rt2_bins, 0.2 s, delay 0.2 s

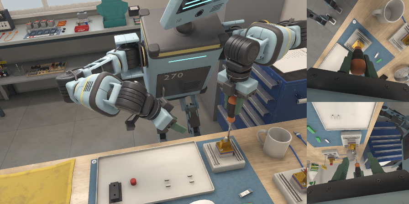R 516 -147 226, -16 64 -75, -97 -23 0, 50. L 502 45 238, 0 2 -100, 91 42 1, 29. Base. Camera 1041 -294 740, -78 11 -61, 20 98 -7

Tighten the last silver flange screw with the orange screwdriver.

0 128 128 128 128 128 128 140 127 128 128 128 128 38 253 128 128 128
